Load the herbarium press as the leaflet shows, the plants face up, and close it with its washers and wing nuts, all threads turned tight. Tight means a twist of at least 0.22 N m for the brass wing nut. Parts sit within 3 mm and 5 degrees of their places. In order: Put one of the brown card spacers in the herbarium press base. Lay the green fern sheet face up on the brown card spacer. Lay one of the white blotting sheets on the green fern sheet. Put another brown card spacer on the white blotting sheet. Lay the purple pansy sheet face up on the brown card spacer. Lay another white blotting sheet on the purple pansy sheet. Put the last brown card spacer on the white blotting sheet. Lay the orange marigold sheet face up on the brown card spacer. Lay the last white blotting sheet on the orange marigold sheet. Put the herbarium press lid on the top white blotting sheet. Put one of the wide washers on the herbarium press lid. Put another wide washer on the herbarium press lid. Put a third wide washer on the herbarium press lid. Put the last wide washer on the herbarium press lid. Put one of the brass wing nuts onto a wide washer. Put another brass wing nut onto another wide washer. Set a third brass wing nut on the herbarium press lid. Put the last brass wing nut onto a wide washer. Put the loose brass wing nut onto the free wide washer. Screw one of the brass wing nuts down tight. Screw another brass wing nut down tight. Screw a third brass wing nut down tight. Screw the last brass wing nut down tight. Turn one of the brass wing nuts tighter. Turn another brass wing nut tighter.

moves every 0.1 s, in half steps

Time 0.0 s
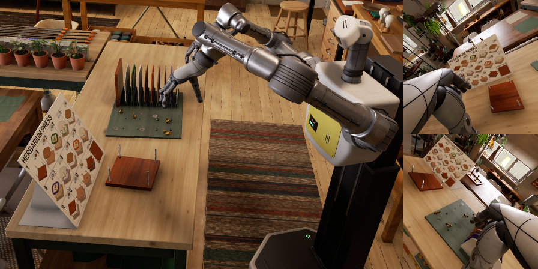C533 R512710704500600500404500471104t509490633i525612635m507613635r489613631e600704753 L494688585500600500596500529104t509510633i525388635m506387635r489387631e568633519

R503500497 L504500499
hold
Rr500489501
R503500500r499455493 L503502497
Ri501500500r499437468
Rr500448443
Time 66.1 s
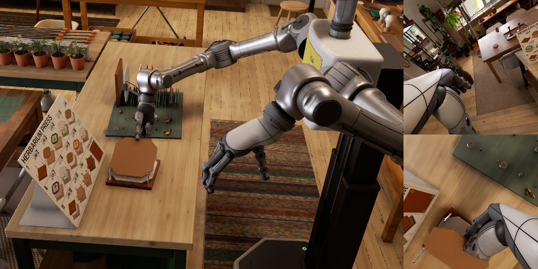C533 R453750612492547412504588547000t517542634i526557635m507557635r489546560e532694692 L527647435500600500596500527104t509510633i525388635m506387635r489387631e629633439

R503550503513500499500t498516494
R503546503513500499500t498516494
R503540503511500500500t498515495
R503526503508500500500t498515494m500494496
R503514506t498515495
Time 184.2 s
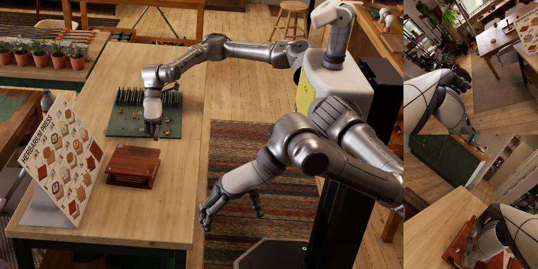C533 R470743609500600500503500400004t517537622i518567624m507548570r489545562e524689700 L527673435500600501596500527104t509510633i525388635m506387635r489387631e629659439

R501518504t500505498
R501528504t500505499
R501536504t500505499
R501536504t500505498
R501532501500500500500t500505498
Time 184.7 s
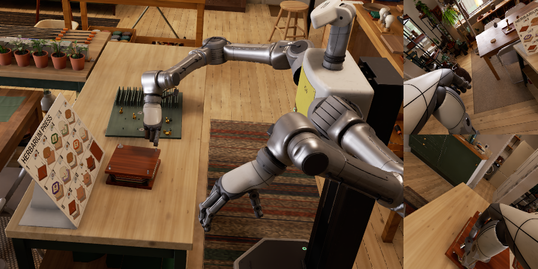C533 R470751609500600500503500400004t517537623i518567624m507548570r489545562e525693699 L527673435500600500596500527104t509510633i525388635m506387635r489387631e629659439

R501524501t500505498
R503518503t499505498
R503512503t499505498
R503508503t499505498
Rt499505499
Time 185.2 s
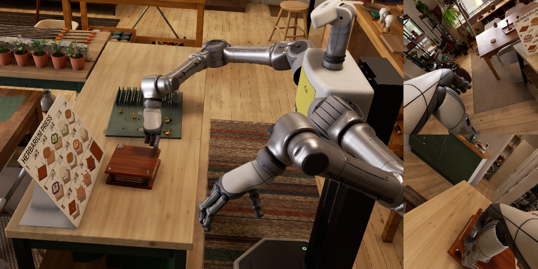C533 R470755609500600500503500400004t517537622i518567624m507548570r489545562e525696699 L527673435500600501596500527104t509510633i525388635m506387635r489387631e629659439

R501502501t499504499
Rt499502499i501496498m500500501r500500501
Rt499503499m500499502r500500502
R501502501t499503499
R501506501t499503499m500500502r500499502
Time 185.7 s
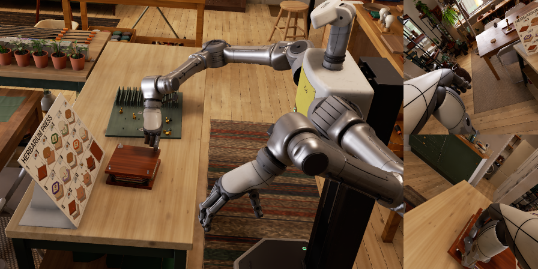C533 R470755609500600500503500400004t517537622i519566624m507547572r489545563e525696699 L527673435500600500596500527104t509510633i525388635m506387635r489387631e629659439

R503512503t499503499i500497499
R503514503t499503499
R503514503t499503499m500500501e497498497
Rt499503499
Rt499503499
